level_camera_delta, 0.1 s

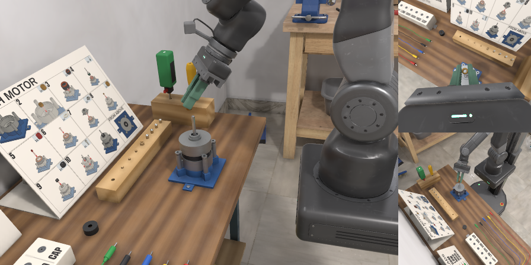R -52 373 754, -59 79 -14, -23 0 97, 14. Camera 579, -4 52 85, 100 7 0

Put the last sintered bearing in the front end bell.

R508510502500500499486
